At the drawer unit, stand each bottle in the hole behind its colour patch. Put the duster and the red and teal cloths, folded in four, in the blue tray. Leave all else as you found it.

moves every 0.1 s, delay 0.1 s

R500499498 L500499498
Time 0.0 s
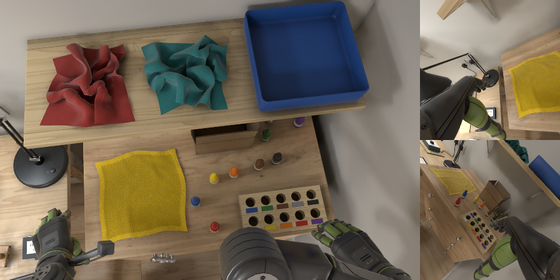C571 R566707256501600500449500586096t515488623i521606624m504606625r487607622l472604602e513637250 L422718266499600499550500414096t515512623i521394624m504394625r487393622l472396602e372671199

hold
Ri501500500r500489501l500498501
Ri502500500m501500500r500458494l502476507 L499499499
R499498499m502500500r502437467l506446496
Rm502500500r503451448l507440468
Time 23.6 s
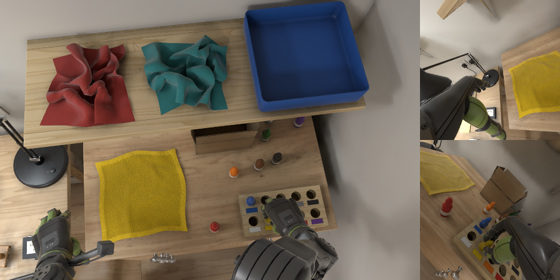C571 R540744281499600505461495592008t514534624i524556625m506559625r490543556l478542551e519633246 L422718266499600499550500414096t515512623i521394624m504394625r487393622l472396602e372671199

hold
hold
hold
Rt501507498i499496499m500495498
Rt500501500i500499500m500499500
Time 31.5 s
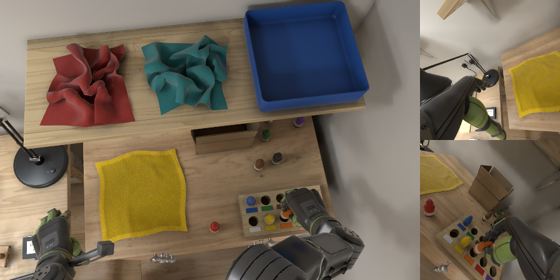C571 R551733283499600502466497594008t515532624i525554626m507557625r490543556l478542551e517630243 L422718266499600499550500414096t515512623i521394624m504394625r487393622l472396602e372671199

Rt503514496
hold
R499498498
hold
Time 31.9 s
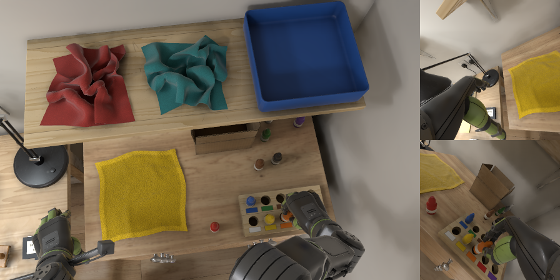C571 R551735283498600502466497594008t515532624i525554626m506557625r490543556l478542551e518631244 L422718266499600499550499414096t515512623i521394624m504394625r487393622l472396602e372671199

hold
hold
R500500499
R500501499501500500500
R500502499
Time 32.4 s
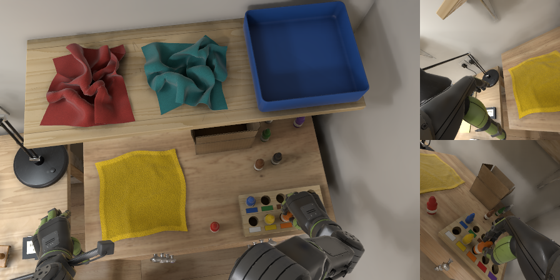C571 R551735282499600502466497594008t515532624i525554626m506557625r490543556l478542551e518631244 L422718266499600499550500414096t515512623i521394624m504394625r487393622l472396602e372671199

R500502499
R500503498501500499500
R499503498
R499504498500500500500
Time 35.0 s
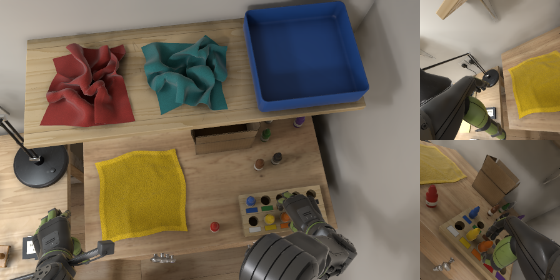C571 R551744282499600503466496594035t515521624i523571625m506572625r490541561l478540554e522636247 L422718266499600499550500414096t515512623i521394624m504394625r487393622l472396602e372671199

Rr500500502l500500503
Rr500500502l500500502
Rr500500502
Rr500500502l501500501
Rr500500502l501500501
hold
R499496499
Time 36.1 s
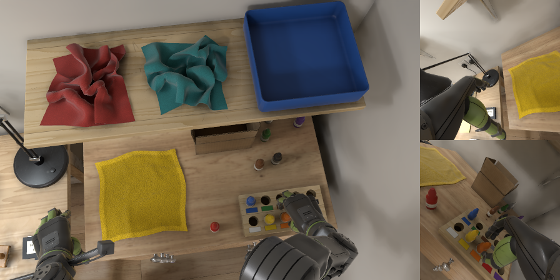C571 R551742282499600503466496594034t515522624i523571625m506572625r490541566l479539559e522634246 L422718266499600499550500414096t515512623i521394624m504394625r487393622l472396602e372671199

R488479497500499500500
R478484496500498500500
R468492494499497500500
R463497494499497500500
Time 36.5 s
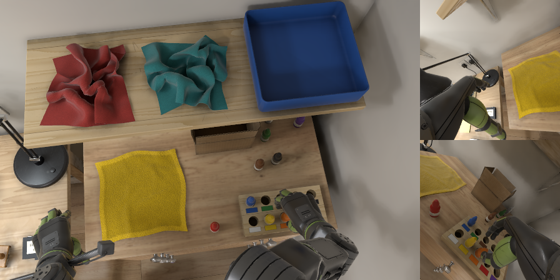C571 R546734282499600503465496594034t515522624i523571625m506572625r490541566l479539559e515629242 L422718266499600499550500414096t515512623i521394624m504394625r487393622l472396602e372671199

R462499494499497500500e477493494
R462499493499497500500e477493493
R461498493500497500500e475494492
R461498493500497499500e474495492
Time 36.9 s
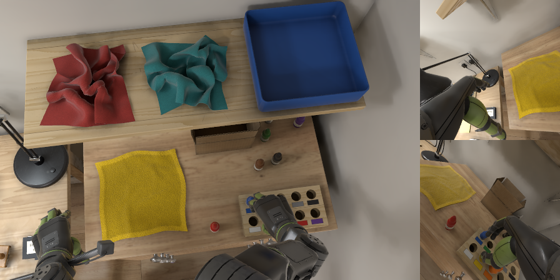C571 R530733279499600502461498592034t515522624i523571625m506572625r490541566l479539559e504625240 L422718266499600499550499414096t515512623i521394624m504394625r487393622l472396602e372671199

R461499493499496500500
R462499493499496500500
R463501494499497500500
R469506495500498500500
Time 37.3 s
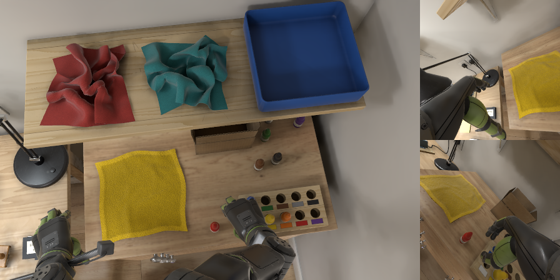C571 R513733277500600501456499590034t515522624i523571625m506572625r490541566l479539559e492623236 L422718266499600499550500414096t515512623i521394624m504394625r487393622l472396602e372671199

R479514496500498500500
R489519497
R496521498e500516517
R499517499
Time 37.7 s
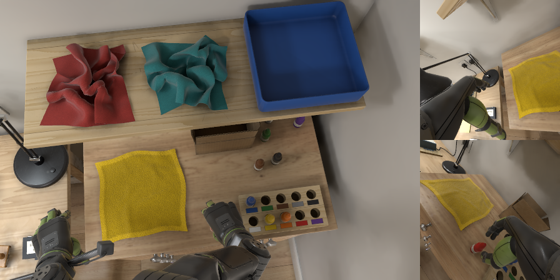C571 R503739276500600500454500589034t515522624i523571625m506572625r490541566l479539559e484627238 L422718266499600499550500414096t515512623i521394624m504394625r487393622l472396602e372671199

R500512499
R500506499
hold
R499499498
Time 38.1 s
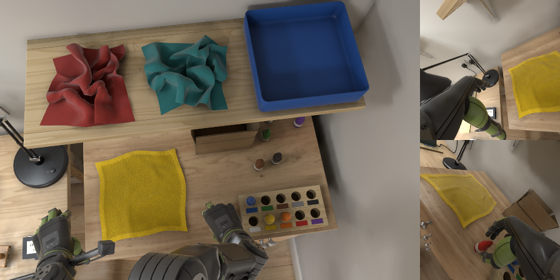C571 R503745276500600500454500589034t515522624i523571625m506572625r490541566l479539559e485632243 L422718266499600499550500414096t515512623i521394624m504394625r487393622l472396602e372671199

hold
hold
hold
R500499499t500505500i500495500m500496500
R501499500
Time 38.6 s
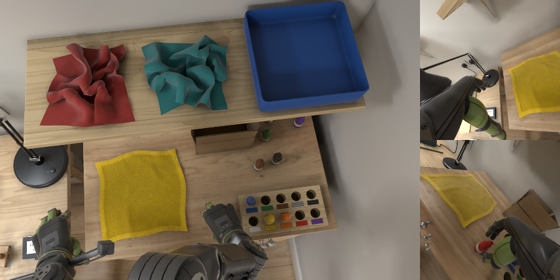C571 R503745276500600500454500589034t515522624i523571625m506572625r490541566l479539559e484632243 L422718266499600499550500414096t515512623i521394624m504394625r487393622l472396602e372671199

Rt500505500i500495500m500495500
Rt500505500i500495500m500495500
Rt500504500i500495500m500495500
Rt500504500i500495500m500495500
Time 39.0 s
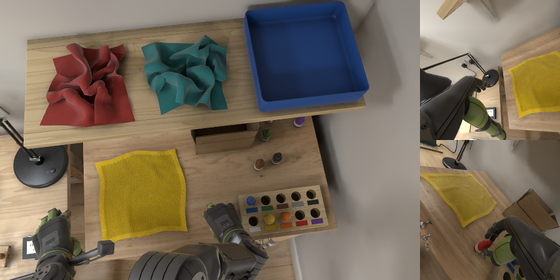C571 R503745276500600500454500589020t515529624i523564626m506565625r490541566l479539559e485632243 L422718266499600499550500414096t515512623i521394624m504394625r487393622l472396602e372671199

Rt500504500i500495500m500495500
Rt500504500i500495500m500495500
Rt500505500i500494500m500495500
Rt500500499i500499500m500495500
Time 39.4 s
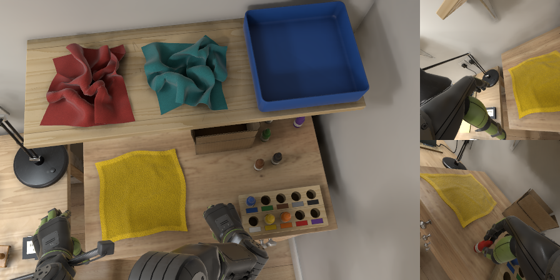C571 R503745276500600500454500589012t515532625i524559626m506559625r490541566l479539559e485632243 L422718266499600499550500414096t515512623i521394624m504394625r487393622l472396602e372671199

Rt500504499i500497499m500499500
Rt501510497i499495498m500498498r500500499l500500499
Rt501514497i499494498m500497498r500500497l500500497
Rm500496498
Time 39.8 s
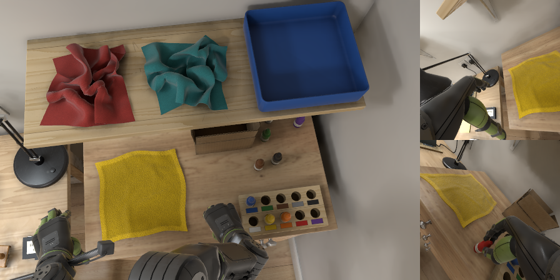C571 R503745276500600500454500589010t515533625i524558626m506558625r490541565l479540559e485632243 L422718266499600499550500414096t515512623i521394624m504394625r487393622l472396602e372671199

Rt501511497i499494498m500495498r500500497l501500497
Rr500500497
Rl500501498
Rt502511497r500500497l500500498
R499498499
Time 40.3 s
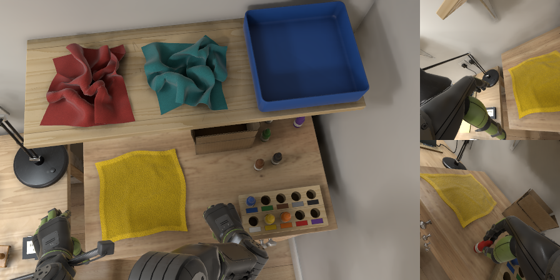C571 R503745276500600500454500589009t515534625i524558626m507558625r490541561l479540555e485632243 L422718266499600499550500414096t515512623i521394624m504394625r487393622l472396602e372671199

R499494499r500501497l500501498
R500489498
R500483498
R500478499r499501499l500501499
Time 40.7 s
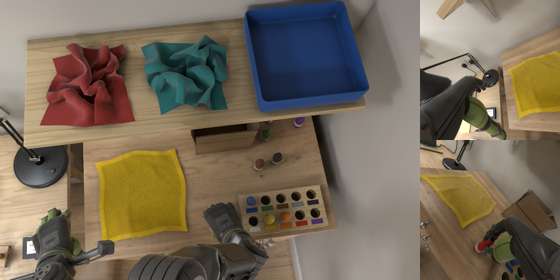C571 R503743276500600500454500589009t515534625i524558626m507558625r490541557l479541552e484631241 L422718266499600499550499414096t515512623i521394624m504394625r487393622l472396602e372671199

R505473500e507479480
R511470501e513479480
R520473503e517483485
R527476505
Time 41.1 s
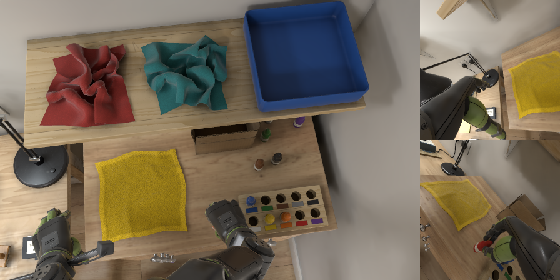C571 R506733276500600501454500589009t515534625i524558626m507558625r490542557l478542551e487622233 L422718266499600499550500414096t515512623i521394624m504394625r487393622l472396602e372671199

R531479506
R533481506
R534486505500501500500
R535490504500503500500
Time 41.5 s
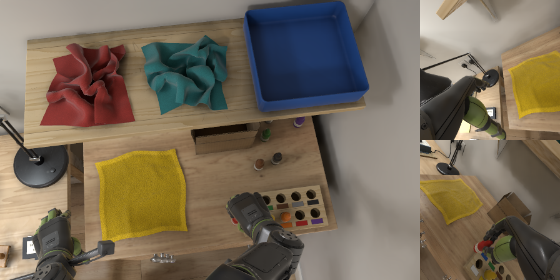C571 R519724279500600500454500589009t515534625i524558626m507558625r490542557l478542551e495618230 L422718266499600499550500414096t515512623i521394624m504394625r487393622l472396602e372671199

R537494503500504500500e524503507
R538497503500504500500e526505508
R538499503500504500500e524507509
R538499503500504499500e523509509
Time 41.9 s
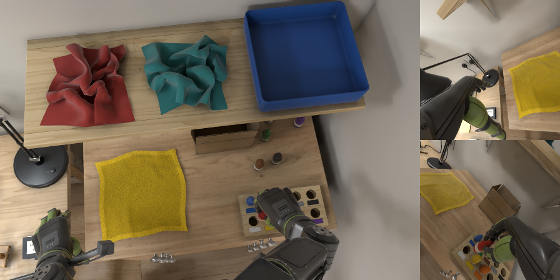C571 R535721281499600500458500591009t515534625i524558626m507558625r490542557l478542551e505619233 L422718266499600499550500414096t515512623i521394624m504394625r487393622l472396602e372671199

R538499503500504499500e524509509
R538499503500504500500
R536501502500504500500
R531506501500503500500
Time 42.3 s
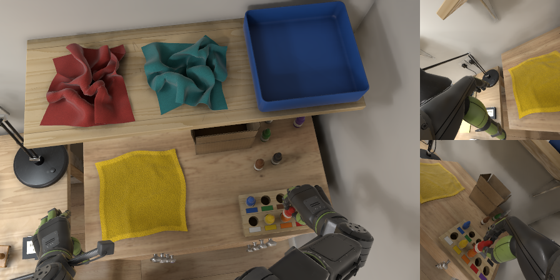C571 R552721283500600500464500593009t515534625i524558626m507558625r490542557l478542551e515623236 L422718266499600499550500414096t515512623i521394624m504394625r487393622l472396602e372671199

R521514500501502500500
R511521499
R504522498502500500500
R501520498
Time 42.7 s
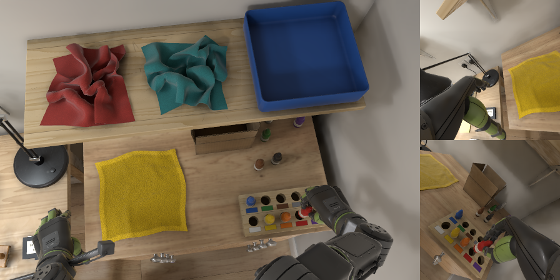C571 R562728284499600500467500594009t515534625i524558626m507558625r490542557l478542551e524628240 L422718266499600499550500414096t515512623i521394624m504394625r487393622l472396602e372671199

R499514498e513507501
R500508498e509505500
hold
hold
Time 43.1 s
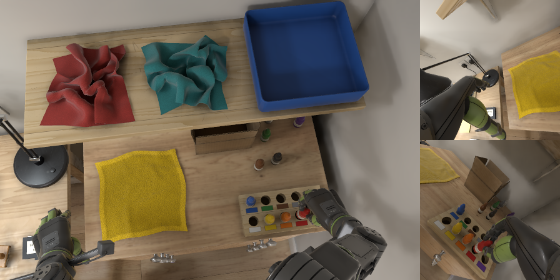C571 R562735284499600501466498594009t515534625i524558626m507558625r490542557l478542551e529631241 L422718266499600499550500414096t515512623i521394624m504394625r487393622l472396602e372671199

R499498499
hold
Rt503511497i498493498r500501499
hold
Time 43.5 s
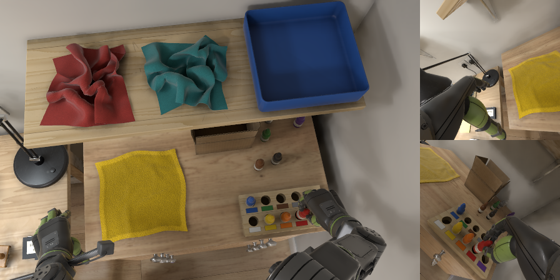C571 R562735284499600501466498594009t515534625i524558626m507558625r490542557l478542551e529631241 L422718266499600499550500414096t515512623i521394624m504394625r487393622l472396602e372671199

R500499498
R500501498
R500502498
R500502499501500500500
